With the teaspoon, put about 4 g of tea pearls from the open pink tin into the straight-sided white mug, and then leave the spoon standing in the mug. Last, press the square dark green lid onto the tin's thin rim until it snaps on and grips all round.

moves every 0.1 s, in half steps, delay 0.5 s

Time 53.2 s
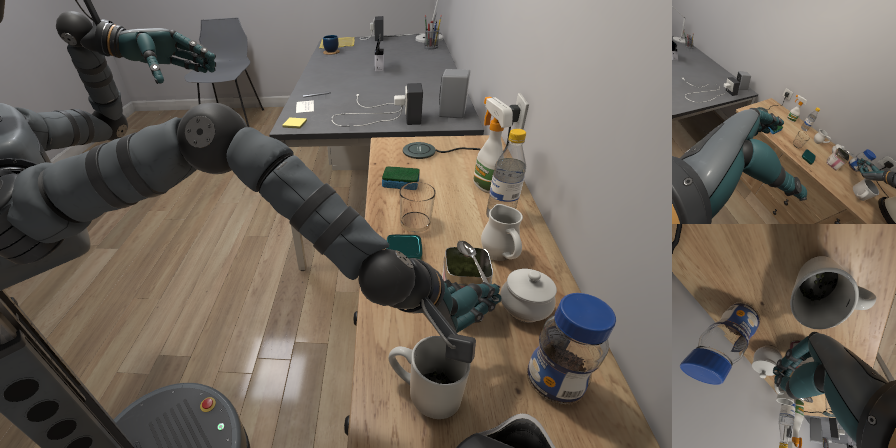C538 R549610349587513548485599501000t515540624i524550625m506552625r490543556l478542551e461545356 L424549450567549444433506426096t515512623i521394624m504394625r487393622l472396602e353587482

R510484499452484485500
R506482505450488486500
R498480515449492484500
R491478526449498484500
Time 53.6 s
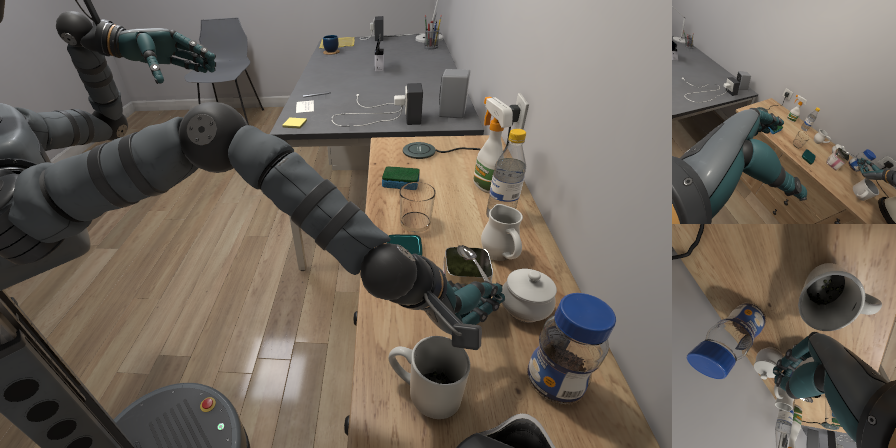C538 R551609348584517551490598484000t515540624i524550625m506552625r490543556l478542551e460546359 L423549450567549444433506426096t515512623i521394624m504394625r487393622l472396602e353587482

R486478529447500484500
R485482534447500482500
R485490536449500482500e463528571
R485500536449500484500e467530558
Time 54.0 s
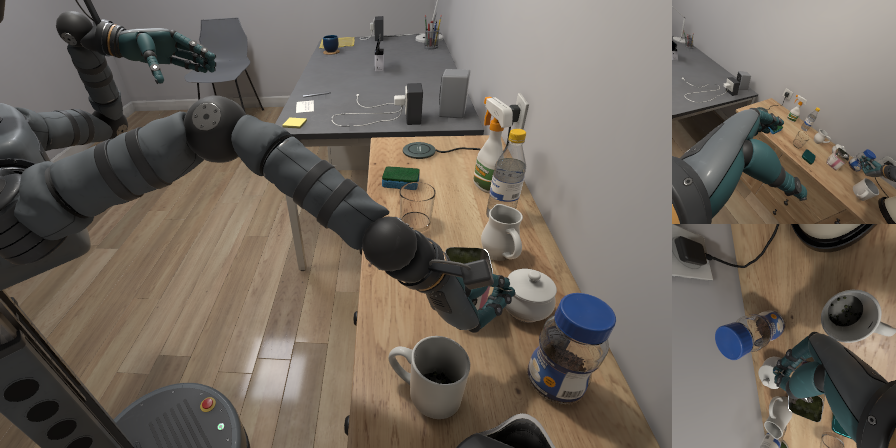C538 R553606349582527551504586448000t515540624i524550625m506552625r490543556l478542551e458546369 L424549450567549444433506426096t515512623i521394624m504394625r487393622l472396602e353587482

R487510533456500486500e471530544
R486516529465500487500e479534533
R488522522474500491500e481538527
R491524517486500496500
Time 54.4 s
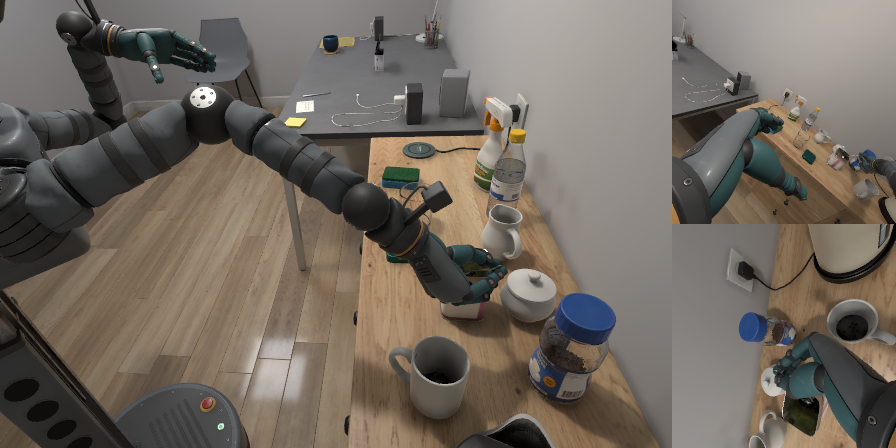C538 R551603356585535539513557419000t515540624i524550626m506552625r490543556l478542551e450550387 L423549450567549444433506426096t515512623i521394624m504394625r487393622l472396602e353587482

R492524517502500499500
R491520513516500504500
R492512515521500506500
R493504511521500506500
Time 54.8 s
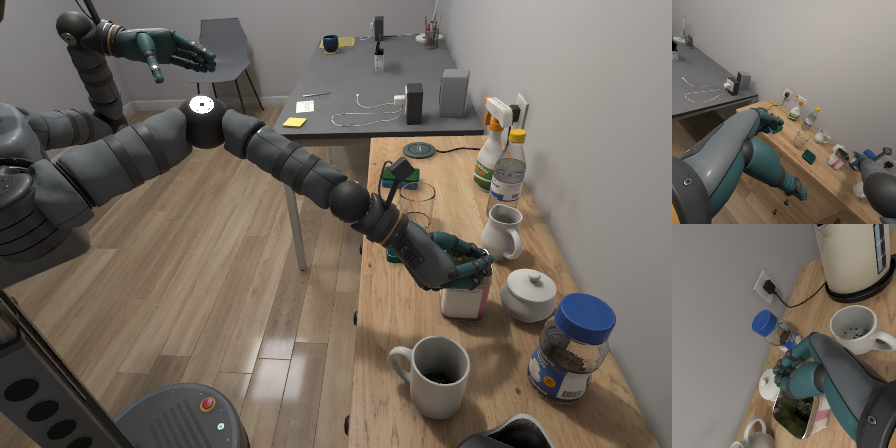C538 R549606363589536529518531407000t515540624i524550626m506552625r490543556l478542551e444558395 L423549450567549444433506426096t515512623i521394624m504394625r487393622l472396602e353587481

R497500497523500508500e523450464
R501500481528500510500
R504498472533500511500
R505498467534500511500e533458434
